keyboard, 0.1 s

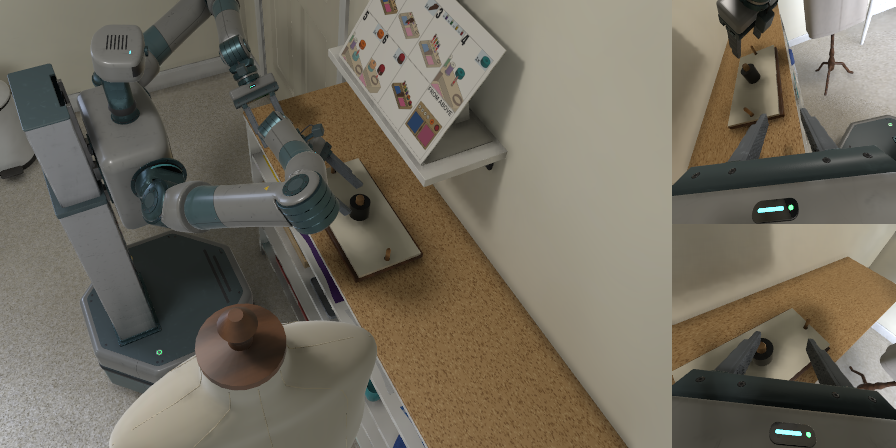R 76 1213 1024, 72 64 -25, -33 0 -94, 85. L -127 1228 1244, 45 63 -63, -88 20 -42, 60. Base. Camera 1357, 2 79 61, 100 -3 0

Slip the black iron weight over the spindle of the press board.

R> a1 r2 s2
